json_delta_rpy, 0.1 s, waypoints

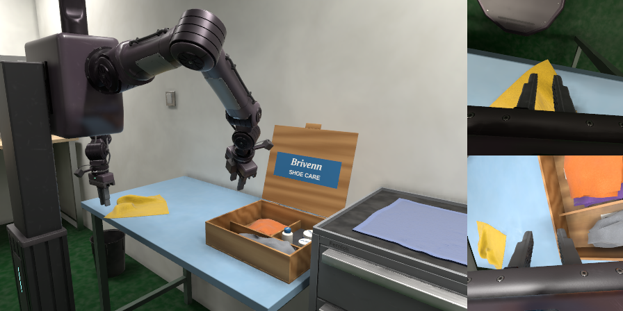R 395 -322 211, 32 47 -82, -14 -83 -53, 33. L 187 204 65, 5 -5 -100, -9 99 -5, 21. Base. Camera -363 -1035 523, 71 68 -21, 69 -72 0

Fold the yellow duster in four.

{"right": {"position": {"x": -2.6, "y": 7.2, "z": 0.6}, "rotation": {"roll": 0.5, "pitch": -1.9, "yaw": 2.4}, "grip": 0.33}, "left": {"position": {"x": -3.5, "y": 1.2, "z": 2.9}, "rotation": {"roll": -1.3, "pitch": -1.5, "yaw": 4.5}, "grip": 0.21}, "base": {"forward": 0.8, "left": 0.1, "turn_left": 0.0}}
